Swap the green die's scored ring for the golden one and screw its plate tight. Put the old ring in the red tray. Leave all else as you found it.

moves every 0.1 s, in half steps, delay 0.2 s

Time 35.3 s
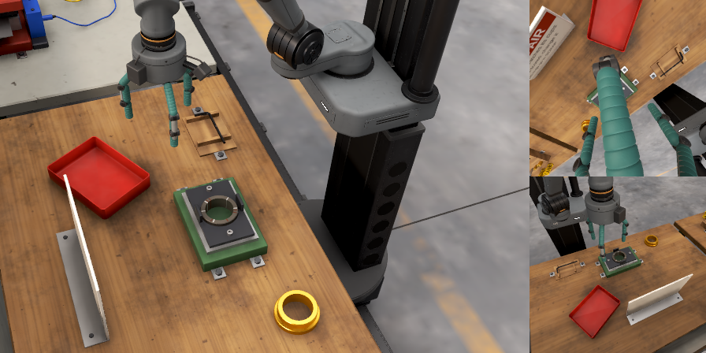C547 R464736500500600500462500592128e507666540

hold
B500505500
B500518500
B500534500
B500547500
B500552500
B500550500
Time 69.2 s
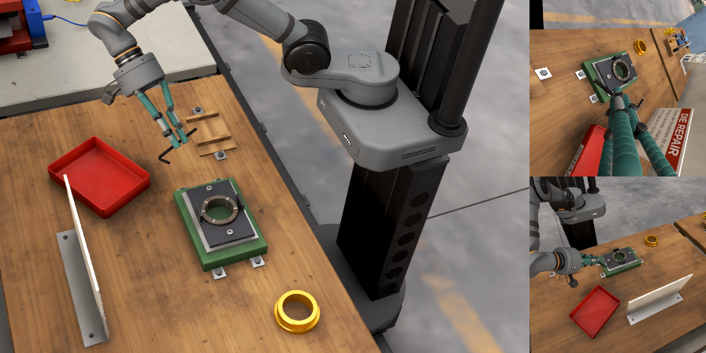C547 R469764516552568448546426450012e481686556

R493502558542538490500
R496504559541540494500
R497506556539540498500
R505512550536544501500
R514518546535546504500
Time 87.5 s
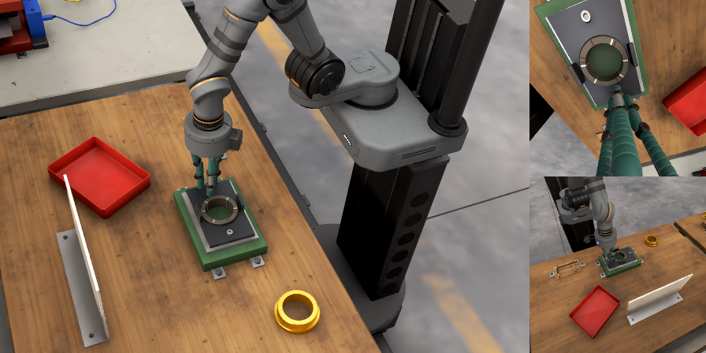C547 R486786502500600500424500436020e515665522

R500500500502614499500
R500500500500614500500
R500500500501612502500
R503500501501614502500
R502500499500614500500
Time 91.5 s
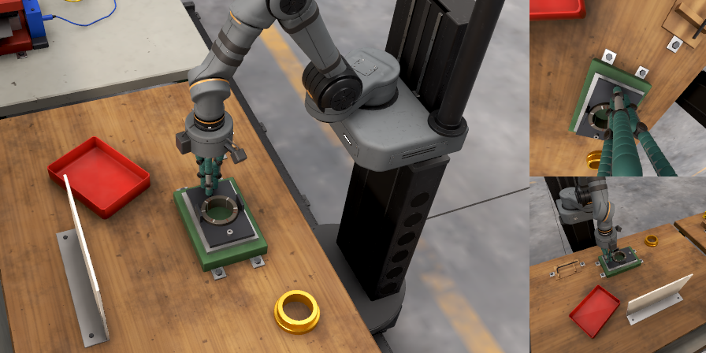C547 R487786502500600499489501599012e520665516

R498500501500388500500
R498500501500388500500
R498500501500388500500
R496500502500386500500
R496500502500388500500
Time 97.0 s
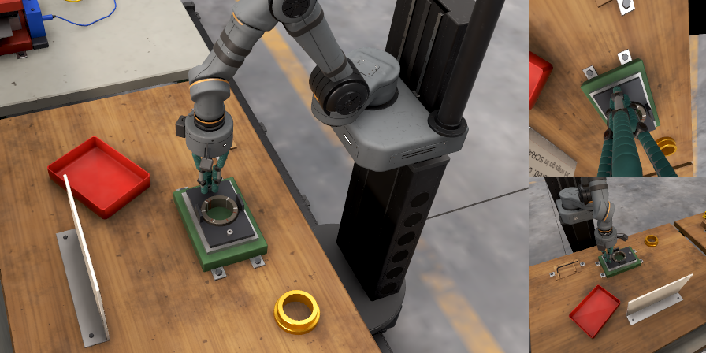C547 R487786502500600500567500574012e521666514

R498500501500386500500
R498500501500386500500
R496500502500386500500
R496500502500386500500
R496500502500388500500
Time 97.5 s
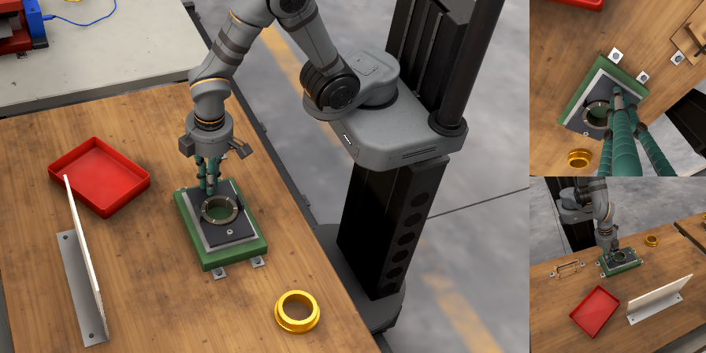C547 R487786502500600500469500595012e519665516

R496500502500388500500
R496500502500386500500
R496500502500386500500
R496500502500386500500
R496500502500386500500
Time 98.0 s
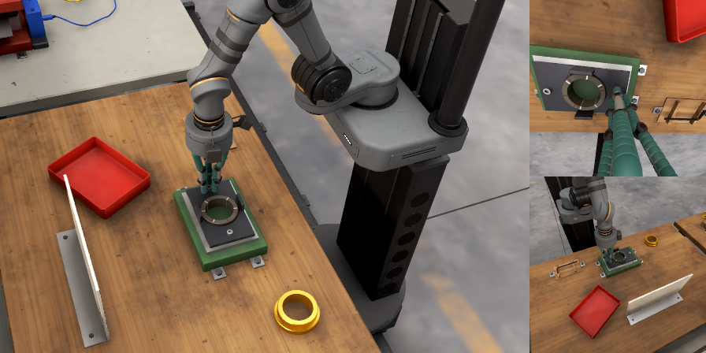C547 R487786502500600500401500511012e517664520

R496500502500386500500
R496500502500386500500e498500505
R496500502498386501500
R496500502499386503500
R496500502499386503500
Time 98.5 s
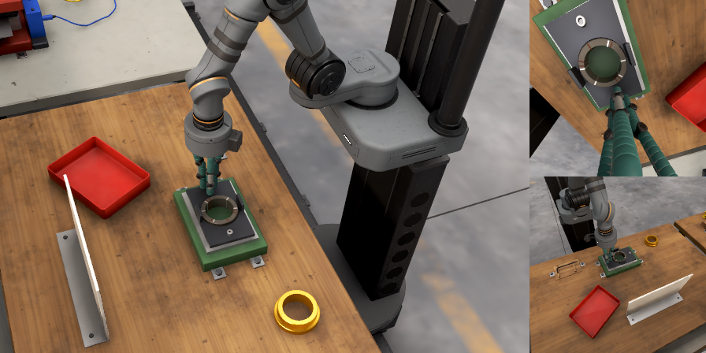C547 R487786502501600500441500419012e515665522

R496500502500436500510
R496500502500524500507
R498502501501588502500
R502500499501610502500
R502500499502614499500
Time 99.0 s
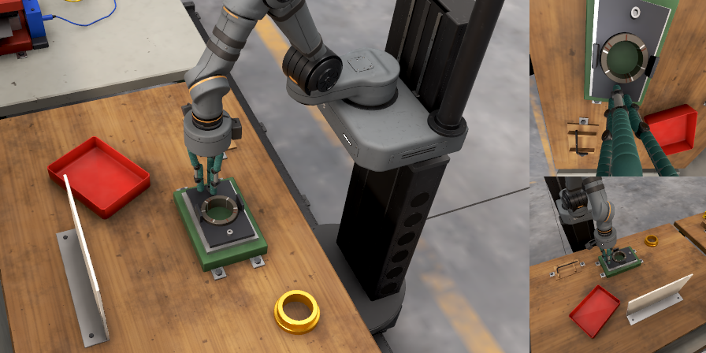C547 R486786502500600499466500406019e515665523

R500500500502614499500
R498500501500612500500
R500500500501612502500
R502500499501612502500
R502500499500614500500
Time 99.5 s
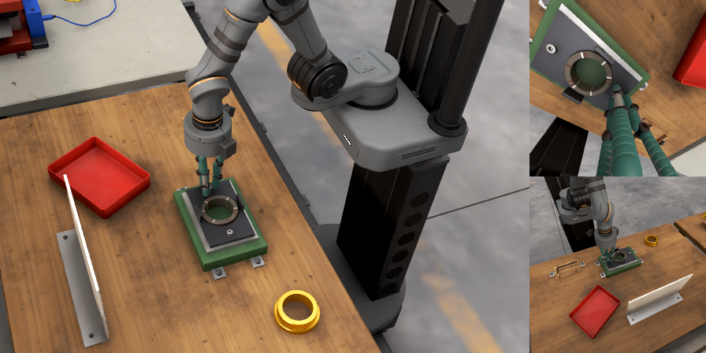C547 R486786502500600500402500482019e516665521

R500500500500612500500
R498500501502612499500
R500500500502614499500
R502500499500612500500
R500500500501612502500
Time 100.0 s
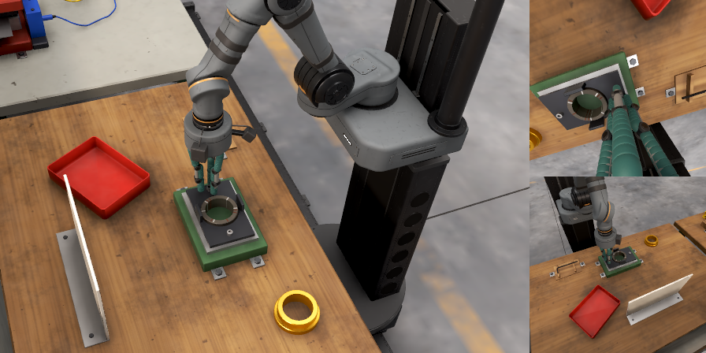C547 R486786502500600500435500576019e518665518

R500500500501612502500
R500500500500612500500
R500500500500614500500e514506487
R500500500502614499500
R502500499503612501500
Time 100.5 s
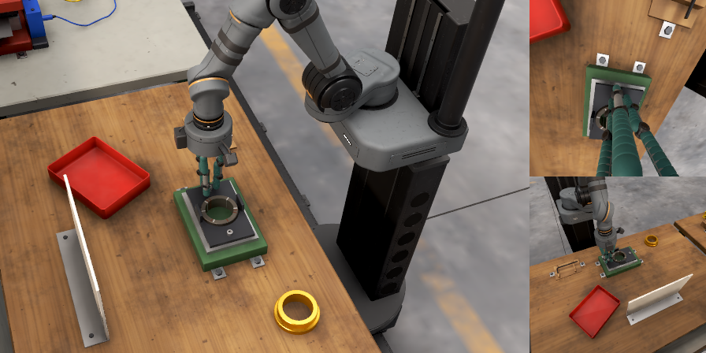C547 R486786502500600499543501590019e520666515

R500500500503612501500
R500500500501614502500
R500500500500614500500
R500500500500612500500
R500500500500588500500
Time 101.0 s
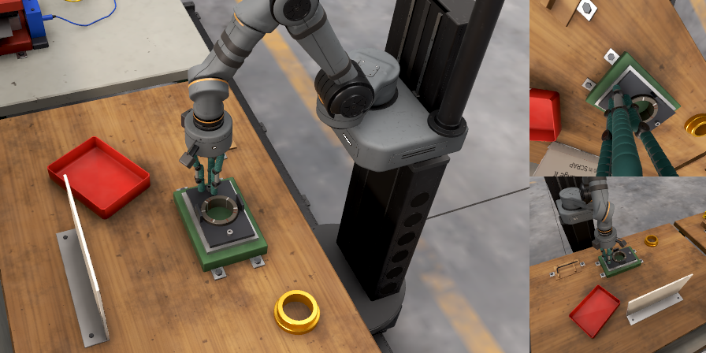C547 R486786502500600500598500518019e523667513

R500500500502542499500
hold
R500500500501500502500
hold
R500500500500500500500
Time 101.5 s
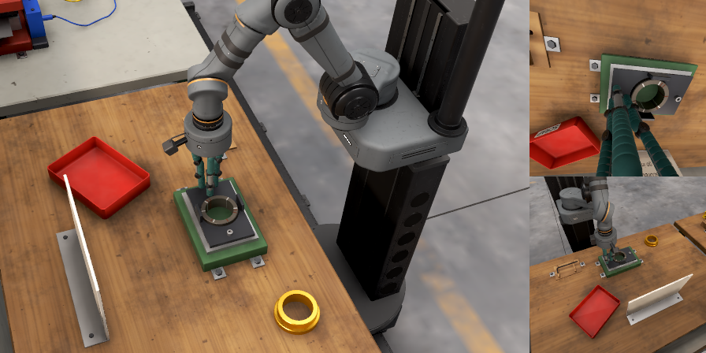C547 R486786502500600500595500468019e524668513

R500500500500500500487
hold
hold
hold
hold
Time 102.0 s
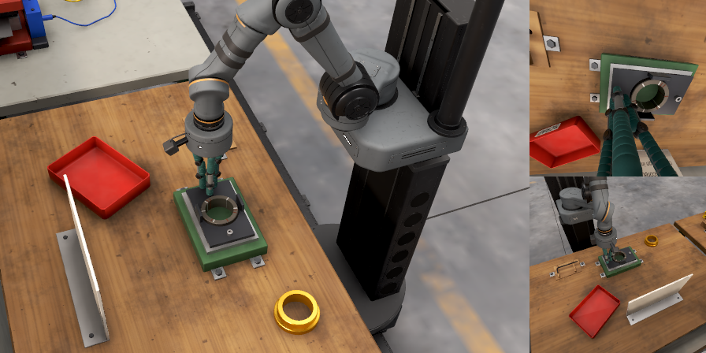C547 R486786502500600500595500468013e524667513

hold
hold
hold
R498498501500474500500
R498498501500430500500
R499498503500400500500
